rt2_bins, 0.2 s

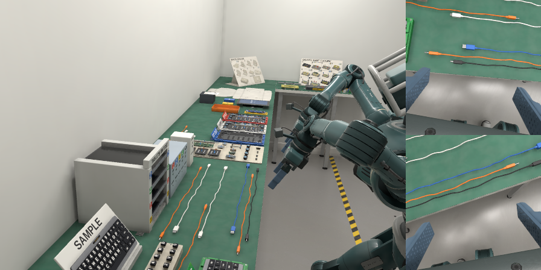R 413 -170 1039, 49 0 -87, 1 -100 1, 110. L 409 170 1042, 50 1 -87, 0 -100 -1, 110. Base. Camera 292 1304 1544, 29 -90 -31, -95 -32 4

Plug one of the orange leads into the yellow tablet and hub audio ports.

0 128 128 128 128 128 128 0 128 128 128 128 128 128 0 132 128 129
